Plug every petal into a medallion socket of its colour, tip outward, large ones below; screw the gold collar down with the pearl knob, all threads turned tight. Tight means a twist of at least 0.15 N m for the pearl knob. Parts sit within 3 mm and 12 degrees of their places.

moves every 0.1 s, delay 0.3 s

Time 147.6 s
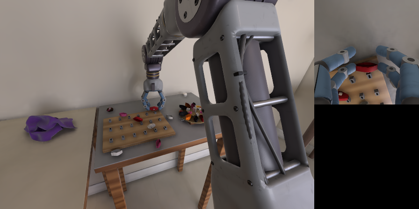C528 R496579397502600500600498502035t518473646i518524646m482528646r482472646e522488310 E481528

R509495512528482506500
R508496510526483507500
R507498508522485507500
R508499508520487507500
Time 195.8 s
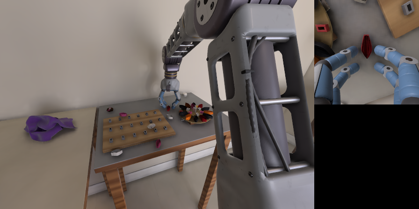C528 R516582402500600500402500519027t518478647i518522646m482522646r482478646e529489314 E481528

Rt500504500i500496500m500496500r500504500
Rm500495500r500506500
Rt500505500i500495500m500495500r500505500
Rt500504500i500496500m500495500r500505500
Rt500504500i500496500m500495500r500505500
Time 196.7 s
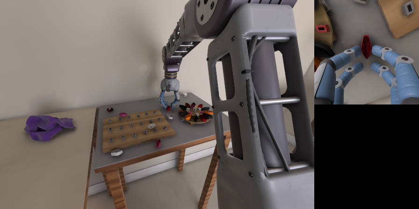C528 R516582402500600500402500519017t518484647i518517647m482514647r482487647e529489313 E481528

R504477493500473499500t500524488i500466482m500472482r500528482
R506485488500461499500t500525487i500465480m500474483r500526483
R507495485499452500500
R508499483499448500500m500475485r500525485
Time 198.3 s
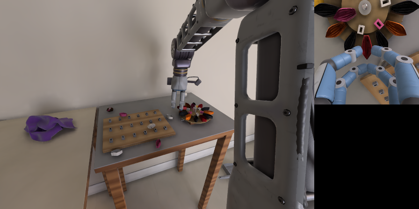C528 R524575386500600499480499402012t518486646i518515646m482505643r482495643e533481298 E481528

R499505501
R499505500
R499504500
R500505500
R500506500
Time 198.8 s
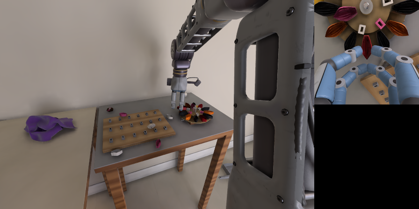C528 R524576386500600499481499402012t518486646i518515646m482505643r482495643e533482298 E481528

R500505500
R500503500
R500502500
hold
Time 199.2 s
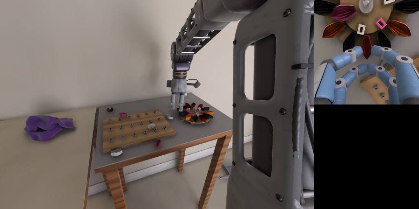C528 R523578386500600499481499402012t519486646i518515646m482505643r482495643e533482299 E481528

hold
Rt500518492i500473487m500481490r500519489
R500501500500499500500t500506498i500490497m500493497r500507497
Rt500499500i500500501m500499500r500500501
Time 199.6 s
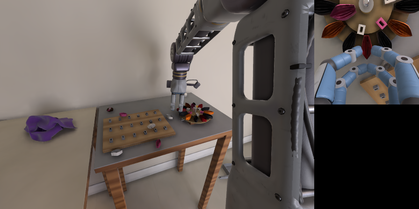C528 R523578386500600499481499402012t519486646i518515646m482505643r482495643e533482299 E481528

Ri500501500m500500499r500499500
Rt500500499m500500499
Rt500500499i500501499m500501499r500500499
Rt500498500i500503500m500502500r500498500
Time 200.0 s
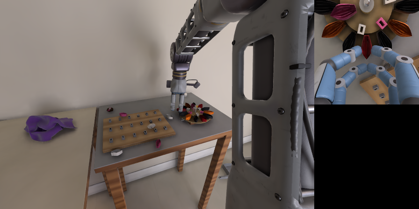C528 R523578386500600498482498402016t519484646i518516646m482507644r482493644e533482299 E481528

R500500500t500497500i500505500m500502500r500497500
R500493499t500497500m500502500r500498500
R500486498500502500500t500497500i500505501
R496484491501510502500t500499500i500502501m500504501r500497501
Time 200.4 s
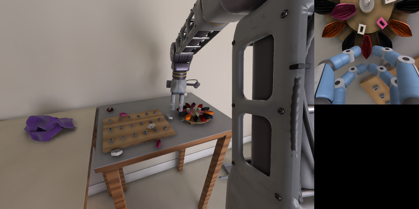C528 R523578386500600498482498402018t519483646i518517646m482509643r482492644e533482299 E481528

R491486482502520504500t500501500i500499500m500506502r500493501
R485490470503532505500t500501500i500498500m500507502r500492502
R481496461504542507500m500506502r500493502
R480498455505546507500r500495502
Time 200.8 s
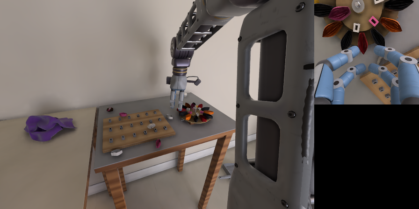C528 R521572382497600500468499405024t519481646i518521646m482512644r482489644e533480293 E481528

R481499454506547506500t500499501m500503501r500497501
R482499457506543505500
R483499460506540504500
R484500462506537503500
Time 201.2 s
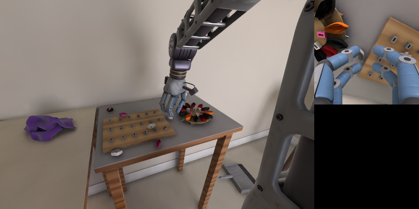C528 R512571362493599514413500451022t519481647i518519646m482518646r482481647e535475271 E481528

R485501463506535502500
R486503465505533501500
R487506471504528500500
R490508477503522500500
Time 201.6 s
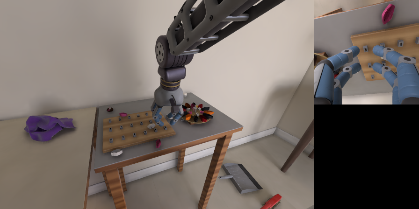C528 R505571347501597525400500503023t519480647i518519646m482519646r482481647e541475252 E481528

R494506486502514500500
R498503494
hold
hold
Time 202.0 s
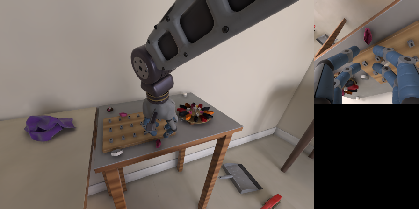C528 R502574338509595529404501529023t519480647i518519646m482519646r482481647e545476249 E481528

R499506500500496501500i500501501r500499500
R498511500500492500500t500499500i500502501m500502501r500498500
R498514500500492500500i500502500m500502500
R499514500500494500500m500502500
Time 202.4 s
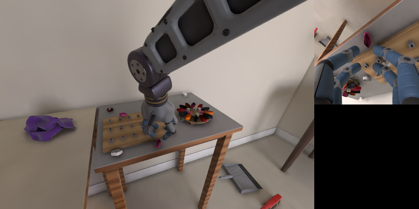C528 R502575338508595529404500528023t519480647i518519646m482519646r482481647e545476249 E481528

R500511500
R500508500
hold
hold
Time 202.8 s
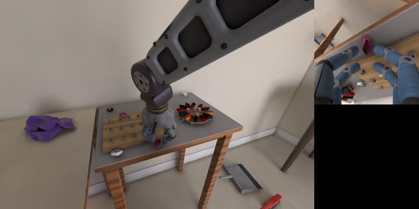C528 R501580338506595529402500519026t519479647i518521647m482521646r482479647e544476251 E481528

hold
Rt500504500i500497500m500497500r500504500
Rt500506500i500495500m500495500r500505500
Rt500506500r500505500
Rt500506500i500495500m500495500r500505500
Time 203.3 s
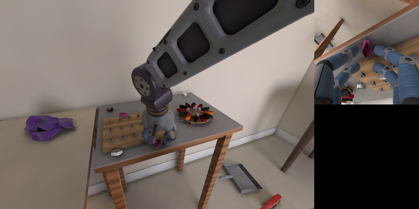C528 R501581338506595529402500519023t519481647i518520647m482520646r482481647e544476251 E481528

Rt500506500i500495500m500495500r500505500
R500499500t500501499i500499500m500495500r500505500
R501489501500501500500t500500499i500500499m500495500r500505500
R505477504500505500500t500507498i500491497m500495498r500506498
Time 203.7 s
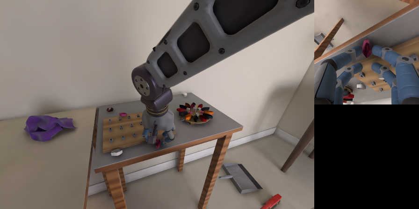C528 R501581338506595529402500519014t519487648i518517647m482514647r482486647e544476251 E481528

R519466514500518500500t500516494i500479492m500484492r500517492
R534463526500533500500t500523489i500468484m500474485r500526484
R547474536500545500500t500523488i500468483r500523486
R554489541500553499500t500520490i500471486m500481490r500519489
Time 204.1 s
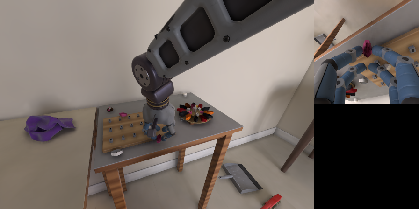C528 R507570342511595528407500537011t519488647i518516647m482506644r482495644e545476249 E481528

R557498543499556499500t500519491i500473487m500483491r500517491
R557500543500557499500t500518491i500474487m500484491r500516491
R556501542500557499500t500517492i500475488m500485492r500515492
R553502541500555499500i500475489m500486493r500514492
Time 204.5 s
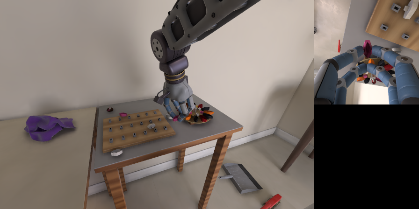C528 R530565359527596511458501591011t519489647i518516647m482506643r482495644e537475262 E481528

R546505536500548499500i500476489
R536509528500538499500t500516492
R521513516500522499500m500487493
R508515507500509499500
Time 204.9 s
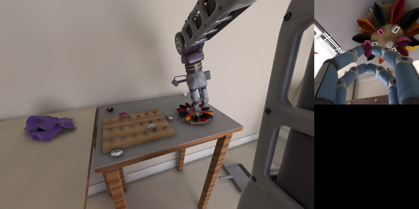C528 R551566374528596489532502595011t519489647i518516647m482506643r482495644e536478288 E481528

R501509501
hold
hold
hold
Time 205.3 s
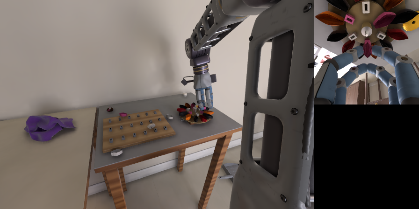C528 R555571376527595485545502589011t519489647i518516647m482506643r482495643e537481296 E481528

R500502500500499500500
R500503500
R501503499501499500500
R502504499
R501505499
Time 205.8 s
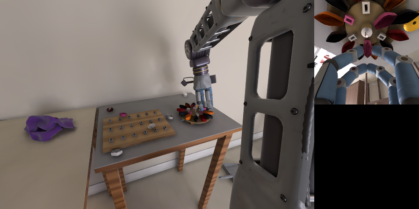C528 R555571376527595485544501590011t519489647i518516647m482506643r482495643e537481296 E481528

R500506500
R500504500
R500503500
hold
